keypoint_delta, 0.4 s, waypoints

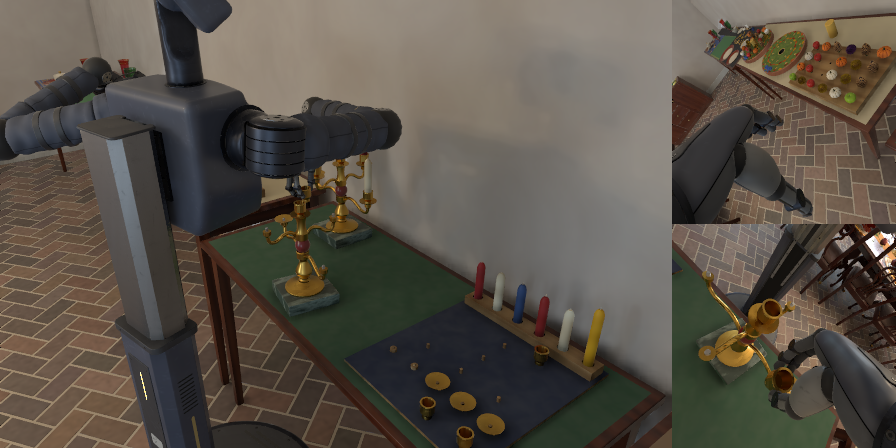R -102 600 1402, 13 98 13, -67 18 -72, 24, tips 15 27 124, 24 66 125, 6 66 125, -10 43 56, -22 42 51. L -642 466 1567, 0 100 0, 19 0 -98, 96, tips 15 12 123, 21 -106 124, 4 -106 125, -13 -107 122, -28 -104 102. Camera 889, -1 45 89, 100 3 0

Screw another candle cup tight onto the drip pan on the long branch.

R439548534486503490507497509t501514496i499492498m500492497r500500500l501499501 L500500500
